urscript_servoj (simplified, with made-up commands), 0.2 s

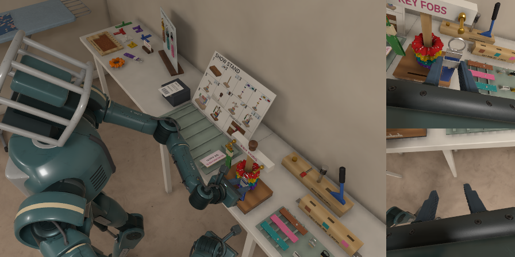R joints 84 52 -111 104 -111 37 20, 503 -180 872, 37 35 -86, 66 -75 -1, 50. L joints 65 -4 -83 73 3 -104 -83, 581 -4 971, 76 45 -48, 50 -86 -1, 31. Torso joints 429. Base. Camera 351 -619 1932, 7 69 -72, 99 -10 -1
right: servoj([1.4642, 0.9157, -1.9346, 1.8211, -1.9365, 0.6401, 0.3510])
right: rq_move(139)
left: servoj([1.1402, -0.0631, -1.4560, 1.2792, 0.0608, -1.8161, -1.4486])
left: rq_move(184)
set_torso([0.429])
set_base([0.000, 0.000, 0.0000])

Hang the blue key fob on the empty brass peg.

right: servoj([1.4642, 0.9171, -1.9345, 1.8218, -1.9356, 0.6388, 0.3496])
left: servoj([1.1479, -0.0649, -1.4580, 1.2489, 0.0579, -1.7819, -1.4578])
left: rq_move(255)
set_base([0.000, 0.000, 0.0001])
